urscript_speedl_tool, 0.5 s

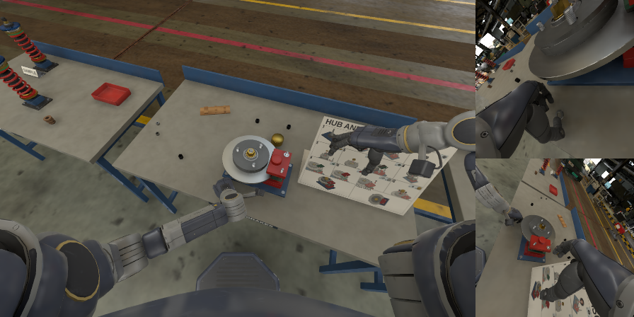R 308 444 277, 0 100 0, -71 0 70, 82, tips 15 -2 125, 24 95 126, 6 95 126, -10 40 66, -22 39 59. L -40 751 304, -2 100 5, 34 6 -94, 19, tips 17 -23 107, 17 -70 108, 6 -44 74, -10 -40 66, -21 -39 59. Base. Head 0 57. Camera 756, 0 84 54, 100 0 0

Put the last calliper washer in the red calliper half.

speedl(in_tool([0.000, 0.000, 0.000, 0.00, 0.00, 0.00]), a=5) # right
rq_move(37) # right
set_thumb([0.000, 0.000, 0.000]) # right
set_index([0.000, 0.000, 0.000]) # right
set_middle([0.000, 0.000, 0.000]) # right
set_ring([0.000, 0.000, 0.000]) # right
set_little([0.000, 0.000, 0.000]) # right
speedl(in_tool([-0.008, 0.015, 0.014, 0.00, 0.00, 0.00]), a=5) # left
rq_move(204) # left
set_thumb([0.000, 0.000, 0.000]) # left
set_index([0.000, 0.000, 0.000]) # left
set_middle([0.000, 0.000, 0.000]) # left
set_ring([0.000, 0.000, 0.000]) # left
set_little([0.000, 0.000, 0.000]) # left
set_base([0.000, 0.000, 0.000])
set_head([0.00, 0.00])
